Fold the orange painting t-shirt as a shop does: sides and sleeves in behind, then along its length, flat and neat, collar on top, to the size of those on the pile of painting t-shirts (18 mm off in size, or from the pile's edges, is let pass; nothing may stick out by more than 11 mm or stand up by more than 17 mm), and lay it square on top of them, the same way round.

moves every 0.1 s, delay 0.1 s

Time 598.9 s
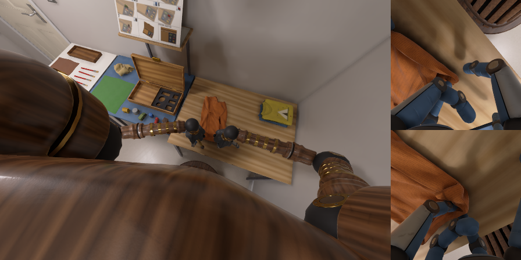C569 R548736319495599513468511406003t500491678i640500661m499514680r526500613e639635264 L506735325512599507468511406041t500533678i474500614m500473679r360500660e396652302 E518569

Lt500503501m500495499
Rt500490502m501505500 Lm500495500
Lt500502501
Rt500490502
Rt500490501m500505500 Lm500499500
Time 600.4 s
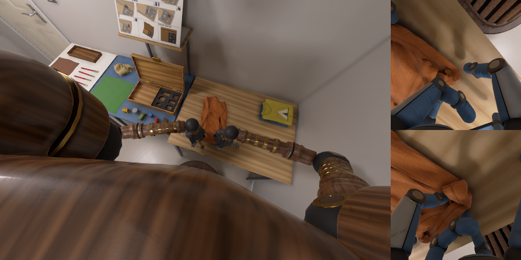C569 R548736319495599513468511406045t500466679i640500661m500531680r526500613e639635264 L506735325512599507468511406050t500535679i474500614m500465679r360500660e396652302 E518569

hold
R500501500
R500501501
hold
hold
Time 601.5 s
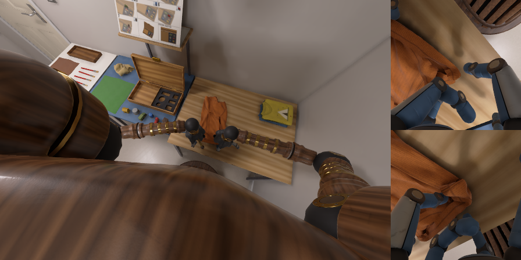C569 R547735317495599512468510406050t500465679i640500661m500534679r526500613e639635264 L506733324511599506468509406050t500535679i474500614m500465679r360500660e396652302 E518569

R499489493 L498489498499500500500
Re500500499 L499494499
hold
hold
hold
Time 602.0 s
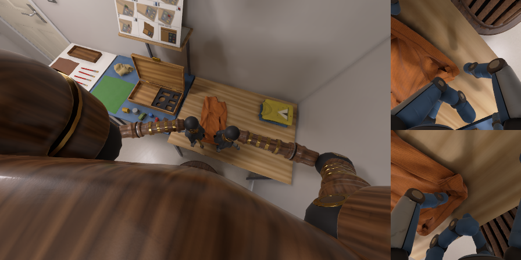C569 R547732315494599511467508406050t500465679i640500661m500534679r526500613e640634262 L505730324511599505468508406050t500535679i474500614m500465679r360500660e395651302 E518569

R502492500500502500500 L499493502500502500500
R503485501500505500500 L498486505500505500500
R504482503499506500500 L497482508500507501500
R505481504499507500500 L497481509499507501500
R506479506499508500500 L497481511499508501500
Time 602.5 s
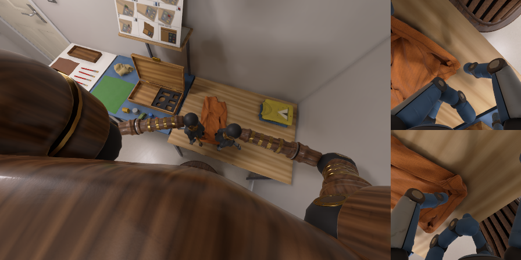C569 R548726317495599510460507409050t500465679i640500661m500534679r526500613e641633262 L504723327511599504460508409050t500535679i474500614m500465679r360500660e394649306 E518569

R506479507499509500500e500501497 L497481513499509501500
R506480508498510499500e498504497 L497482514499510501500
R506482509498511499500e497503500 L497483516499511501500
R506483512498512500500e497503501 L498484518500512502500
R507484515498513500500 L498485522500512502500
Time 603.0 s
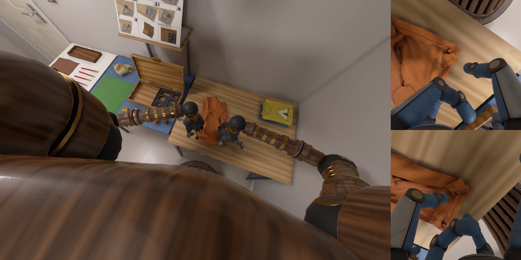C569 R552715321497600508444505418050t500465679i640500661m500534679r526500613e641634260 L502714335509600500443505418050t500535679i474500614m500465679r360500660e394644314 E518569

R508485518498514500500 L499486525499513502500
R508485521498514499500 L499486528499514502500
R509485524498515499500 L499487531500515502500
R509486526498516500500 L499488532500516501500
R510488528498516500500 L501489533500516501500
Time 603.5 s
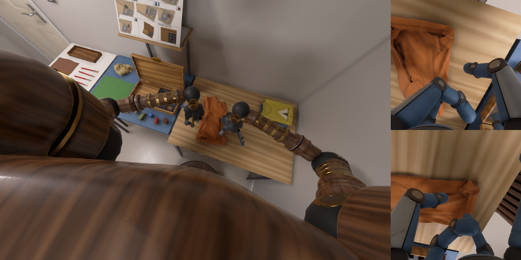C569 R557707333499600504423502436050t500465679i640500661m500534679r526500613e638636263 L502706350505600497423502436050t500535679i474500614m500465679r360500660e396636328 E518569

R510490527498516500500 L502490534500516502500
R510493526498516500500 L503493533501517501500
R509495526499517499500 L504495531501517500500
R507497525499517499500 L505497529501516500500
R505499523499516499500 L506499529502516500500
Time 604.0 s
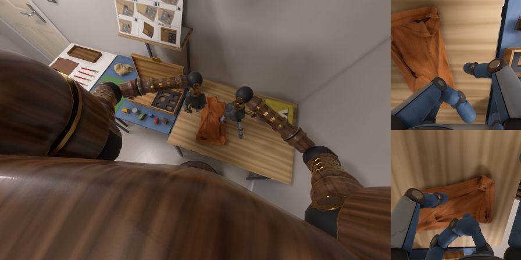C569 R562703348500600499407500464050t500465679i640500661m500534679r526500613e632638270 L503703368501600496407500464050t500535679i474500614m500465679r360500660e401625342 E518569

R503500522499516499500 L506500528502516500500
R501500522499516499500 L506499526502515500500
R499500522499515500500 L506500525501515500500
R498501522500514500500 L506500524501515500500e514486516
R497502521500514499500 L506500523502514500500e513487514
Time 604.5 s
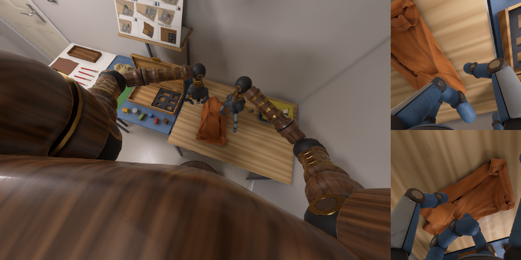C569 R563703361500600496400499493050t500465679i640500661m500534679r526500613e625639278 L506703384500600497400500494050t500535679i474500614m500465679r360500660e408617351 E518569

R496502519500514499500 L506500521502513500500e513490511
R495502518500513500500 L505501520501512500500e513491510
R495502517500511501500 L505501519501511499500
R495503515500510500500 L505502516501511499500
R496503513500510500500 L505502515501510500500
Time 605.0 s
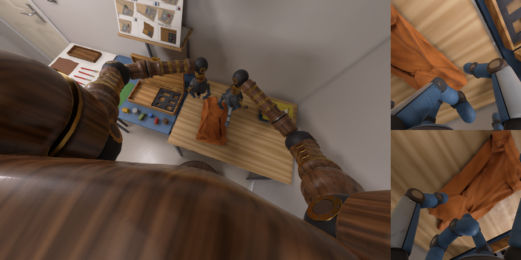C569 R560705371499600494402500518050t500465679i640500661m500534679r526500613e617638286 L509704396500600499402500518050t500535679i474500614m500465679r360500660e414611357 E518569

R496503512500509500500 L505501513501509500500
R497503510500508500500 L504501511501507500500
R498501505500505500500 L502500506501504500500
hold
hold
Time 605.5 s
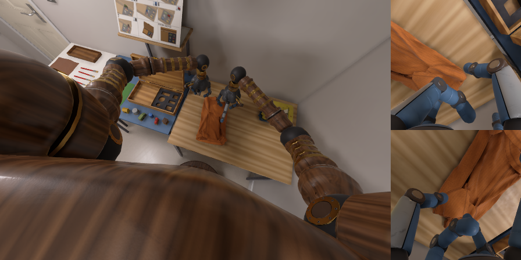C569 R558706377498600493405500531050t500465679i640500661m500534679r526500613e612637291 L511705401500600500405500531050t500535679i474500614m500465679r360500660e419610359 E518569

hold
hold
hold
R501500499
hold
R501499499
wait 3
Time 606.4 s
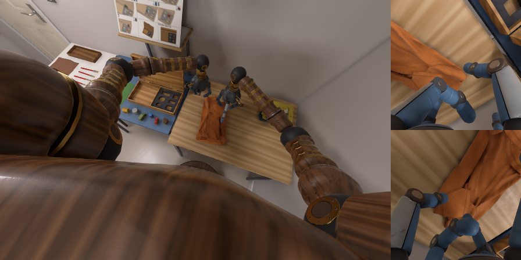C569 R558706377498600493405500531050t500465679i640500661m500534679r526500613e612637291 L511705402500600500405500531050t500535679i474500614m500465679r360500660e419610360 E518569

Rt500509500m500495500
hold
Rt500508500m500495501
Rm500495500
Rm500495500
hold
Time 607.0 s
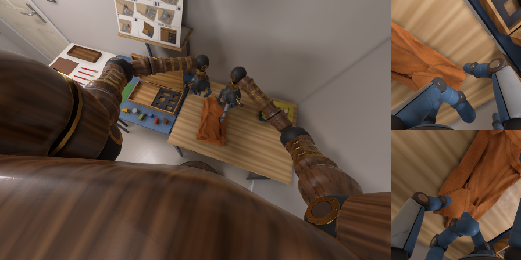C569 R559706377498600493405500531035t500475679i640500661m500529679r526500613e612637291 L511705402500600500405500531050t500535679i474500614m500465679r360500660e419610360 E518569

Rt500501499
Rt500503498
Rt500503498m500499500
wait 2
R500502499 L501502499
R500508499e499508502 L501508499e503508502
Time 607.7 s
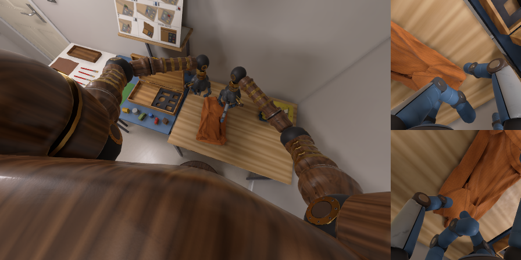C569 R559706377498600493405500531028t500478677i640500661m500525679r526500613e612637291 L511705402500600500405500531050t500535679i474500614m500465679r360500660e419610360 E518569

R500516499e499517502 L500516499e503516502
R501521499e499521502 L500521499e503522501
R501522499e499520502 L500522499e503522500
R500519498e499519502 L500519498e502521501
R500511498e500514502 L500511498e502515501
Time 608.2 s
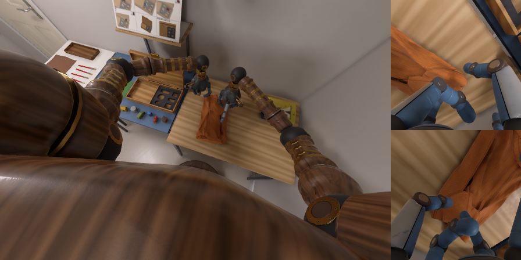C569 R559707377498600493405500531027t500478677i640500661m500525679r526500613e612638291 L511706402500600500405500531050t500535679i474500614m500465679r360500660e419609360 E518569

hold
hold
hold
hold
hold
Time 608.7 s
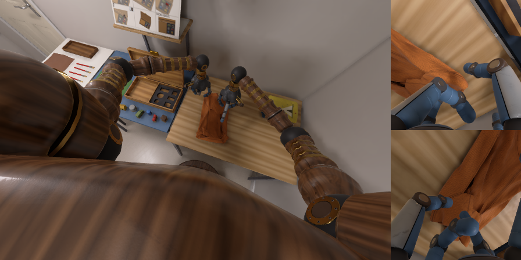C569 R559706377498600493405500531027t500478677i640500661m500525679r526500613e612637291 L511705402500600500405500531050t500535679i474500614m500465679r360500660e419609360 E518569

R491502509
R482505520499500501500
R477508525498500501500
R478510525498500501500
R481513522
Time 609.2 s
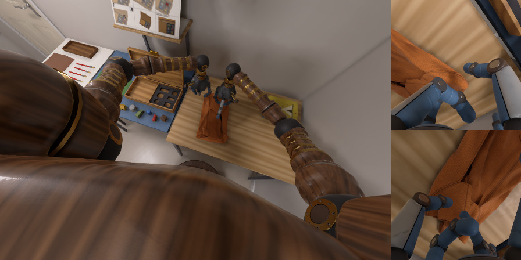C569 R551709386497599490405500531027t500478677i640500661m500525679r526500613e605634299 L511705402500600500405500531050t500535679i474500614m500465679r360500660e419609360 E518569

R486515518
R491517512
R494519507
R498518503
R500516500
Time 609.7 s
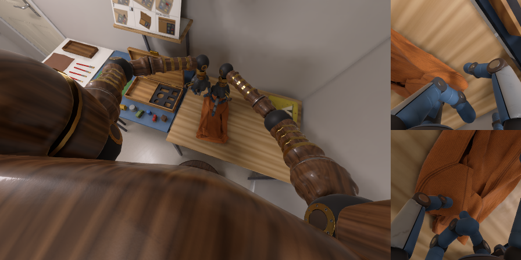C569 R545719394496599489405500531027t500478677i640500661m500524679r526500613e594631308 L511705401500600500405500531050t500535679i474500614m500466679r360500660e419609360 E518569

R501513498
R500510498
R500505498
hold
hold
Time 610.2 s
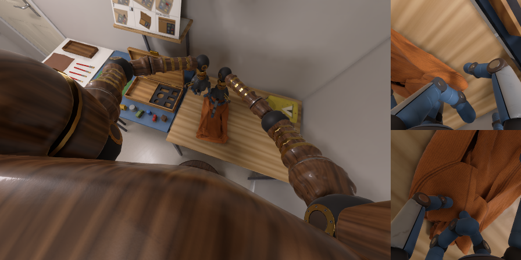C569 R545725394496599490405500531027t500478677i640500661m500524679r526500613e591632308 L511705401500600500405500531050t500535679i474500614m500465679r360500660e419609360 E518569

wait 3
R501500499
R501501499
R500501498
R500501498
R500502498
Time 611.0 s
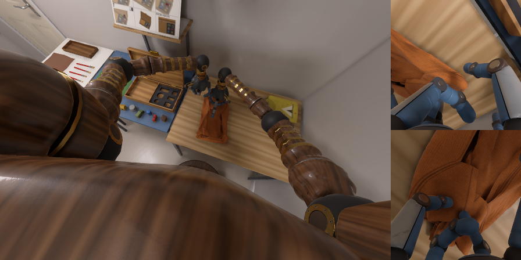C569 R545725394496599490405500531027t500478677i640500661m500524679r526500613e591632308 L511705401500600500405500531050t500535679i474500614m500465679r360500660e419609360 E518569

hold
R501501499
R501501499
hold
R501501498
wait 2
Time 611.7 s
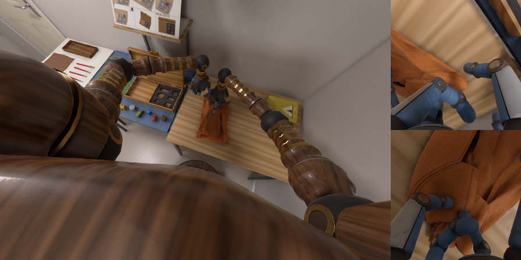C569 R545726394496599490405499531026t500478677i640500661m500524678r526500613e590632308 L511705402500600500405500531050t500535679i474500614m500465679r360500660e419609360 E518569

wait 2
Rt500505503m500495500
hold
Rt500505502m500495500
Rt500510498m500495500
R500501498t500513496m500495500
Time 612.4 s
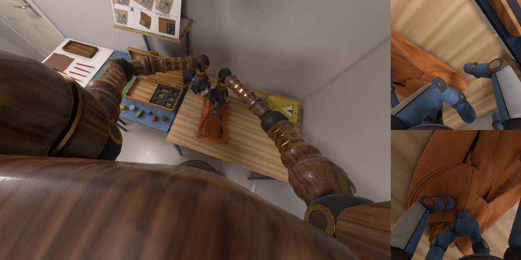C569 R545726394496599490405499531018t500483680i640500661m500519678r526500613e590632308 L511705402500600500405500531050t500535679i474500614m500465679r360500660e419609360 E518569

Rt500512495m500495499
Rm500495499
Rm500495499
Rm500495499
Rm499494498
Rm499493498
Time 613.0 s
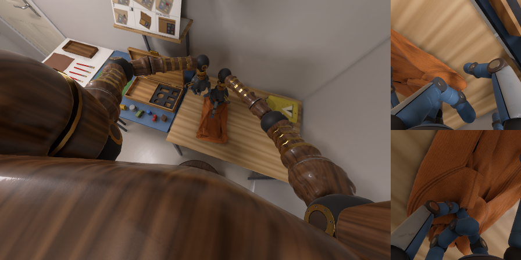C569 R545726394496599490405499531000t500494676i640500661m501514679r526500613e590632308 L511705402500600500405500531050t500535679i474500614m500465679r360500660e419609360 E518569

Rm499493497
Rm499492497
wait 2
R502498498
R503492499499500499500
R504485499
R505478499
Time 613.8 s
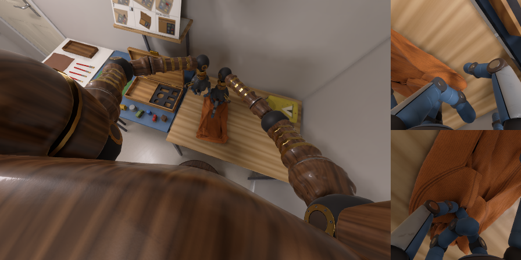C569 R545724394497599490405500531000t500493677i640500661m500512679r526500613e591632308 L511705401500600500405500531050t500535679i474500614m500465679r360500660e419609360 E518569

R508476498
R511475498
R514476498500500500500
R517477497501500500500
R519480496
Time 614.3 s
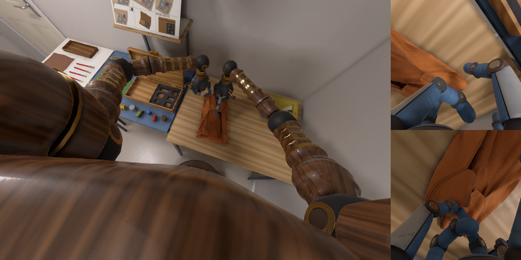C569 R551711394497599490405500531000t500493677i640500661m500512679r526500613e597631307 L511705401500600500405500531050t500535679i474500614m500465679r360500660e419609360 E518569

R519484496
R514489497500500499500e510493500
R507494498
R502498499500500500500
hold
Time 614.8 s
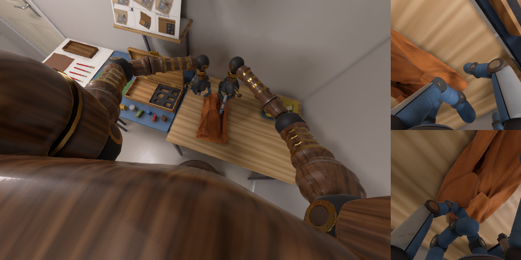C569 R558705393498600491405501531000t500493677i640500661m500512679r526500613e604629304 L511705402500600500405500531050t500535679i474500614m500465679r360500660e419609360 E518569

hold
hold
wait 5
R506495498
R511492496
R514490495
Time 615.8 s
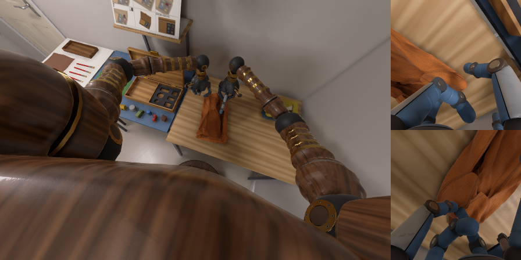C569 R558705393498600491405500531000t500493677i640500661m500512679r526500613e605629304 L511705401500600500405500531050t500535679i474500614m500465679r360500660e419609360 E518569

R515491495501500500500
R518491495
R520492494
R523493493
R524495493
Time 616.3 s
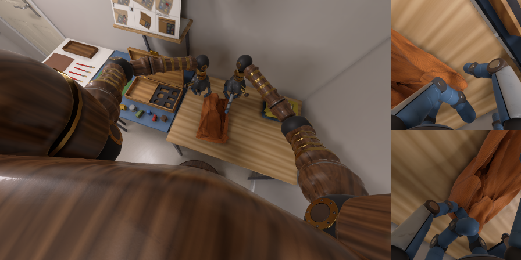C569 R567700391498600492405500531000t500493677i640500661m500512679r526500613e611630300 L511705401500600500405500531050t500535679i474500614m500465679r360500660e419609360 E518569

R526498492501500499500
R528500491
R531504490
R532508490e514500488
R532511490501500500500e513501487
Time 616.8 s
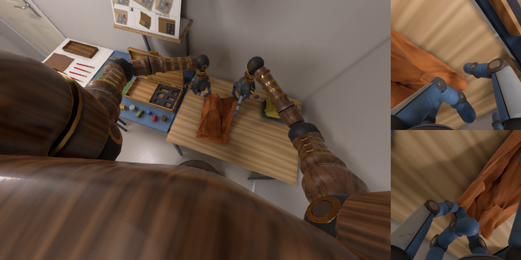C569 R582700387498600493405500531000t500493677i640500661m500512679r526500613e619632293 L511705402500600500405500531050t500535679i474500614m500465679r360500660e419609360 E518569

R532512490e511502486
R529513490
R526513491501500499500
R523514492
R522515493
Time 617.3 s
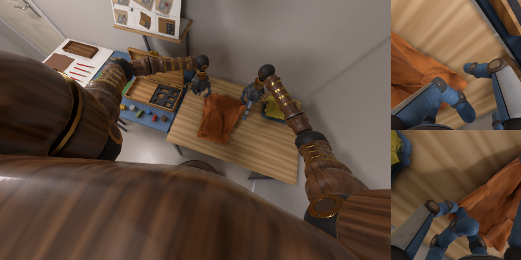C569 R598708382498600495405500531000t500493677i640500661m500512679r526500613e625634284 L511705402500600500405500531050t500535679i474500614m500465679r360500660e418609360 E518569

R519515493
R517515494
R514514494501500499500
R513513495
R511512496
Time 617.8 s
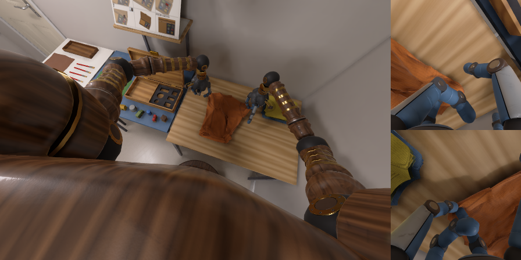C569 R609716379499600495405500531000t500493677i640500661m500512679r526500613e626636279 L511705402500600500405500531050t500535679i474500614m500465679r360500660e418609360 E518569

R508510497
R504506497
R501501498
hold
R499499499501500500500
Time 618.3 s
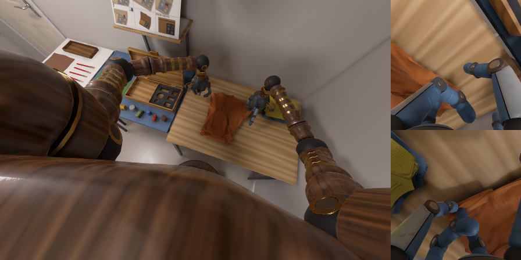C569 R613721378499600496405501531000t500493677i640500661m500512679r526500613e626637278 L511705402500600500405500531050t500535679i474500614m500465679r360500660e418609360 E518569

R499499499
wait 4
R499499499
hold
hold
hold
Lt500492500m500506500
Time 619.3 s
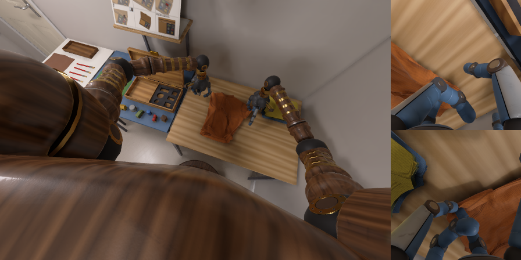C569 R612721378499600497405500531000t500493677i640500661m500512679r526500613e626637277 L511705402500600500405500531050t500535679i474500614m500465679r360500660e418609360 E518569

hold
Lt500494500m500506500
hold
Lm500502500
hold
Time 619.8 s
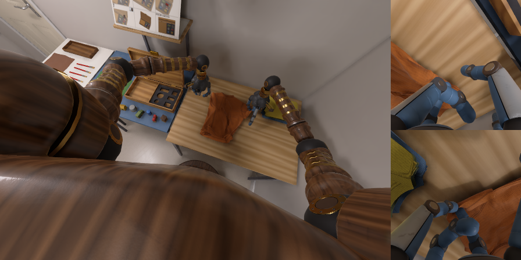C569 R612721378499600497405500531000t500493677i640500661m500512679r526500613e626637277 L511705402500600500405500531036t500527679i474500614m500472679r360500660e418609360 E518569

hold
Lt500498499
Lt500497498
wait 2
L507499500
L515499501500501499500
L522499502
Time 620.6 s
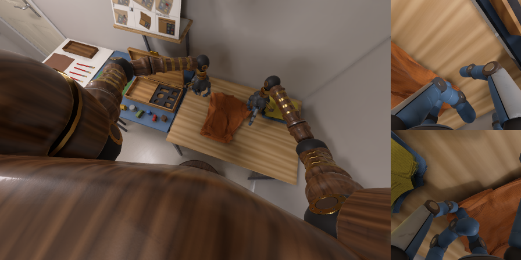C569 R612721378499600497405500531000t500493677i640500661m500512679r526500613e627637277 L512705402500600500405500531032t500524677i474500614m500473679r360500660e420609360 E518569

L526499502
L528499502
L531499502501500500500
L533500502e536497507
L533501501
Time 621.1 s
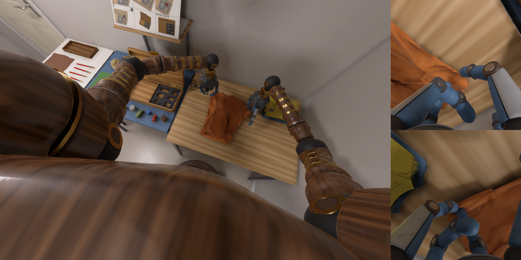C569 R612721378499600497405500531000t500493677i640500661m500512679r526500613e626637277 L527705404500600500405500531032t500524677i474500614m500473679r360500660e433610363 E518569

L533503501
L532507500
L530509500
L527510500
L523509500
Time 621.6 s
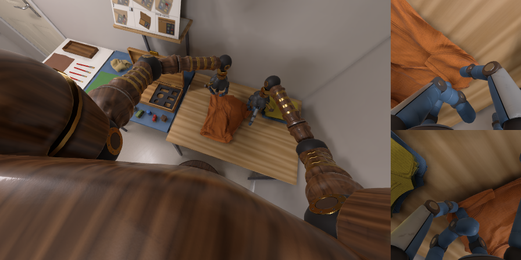C569 R612721378499600497405500531000t500493677i640500661m500512679r526500613e626637277 L545708405500600500405500532032t500524677i474500614m500473679r360500660e452610364 E518569

L517508499
L509504499
hold
hold
hold
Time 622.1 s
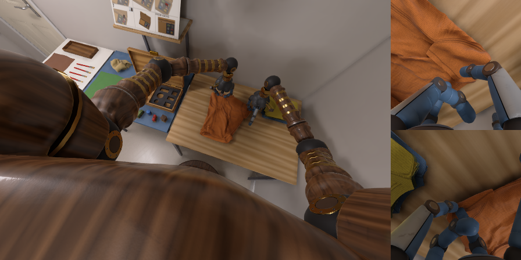C569 R612721378499600497405500531000t500493677i640500661m500512679r526500613e626637277 L553712405500600500405500531032t500524677i474500614m500473679r360500660e461611363 E518569

L499499499
hold
L499502499e506499500
L499507500e509500499
R499498499 L499511501
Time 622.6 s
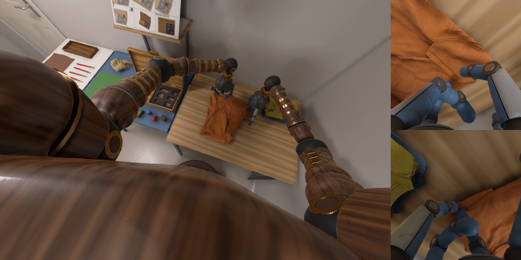C569 R612721378499600497405500531000t500493677i640500661m500512679r526500613e626637277 L553713405500600500405500531032t500524677i474500614m500473679r360500660e461611363 E518569

L499514500
L498516501
L498516501
L498515501
L499513501
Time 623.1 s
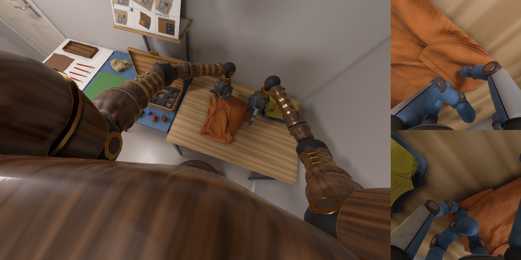C569 R612721378499600497405500531000t500493677i640500661m500512679r526500613e626637277 L553722406500600500405500532032t500524677i474500614m500473679r360500660e465614360 E518569

L499508500
hold
hold
hold
hold
hold
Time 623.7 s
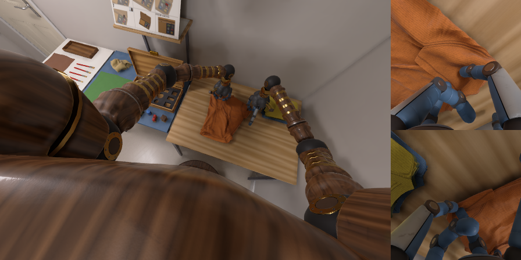C569 R612721378499600497405500531000t500493677i640500661m500512679r526500613e626637277 L553725406500600500405500531032t500524677i474500614m500473679r360500660e466616359 E518569

L498499500
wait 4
L499500499
L499501499
L499501499
L499501499
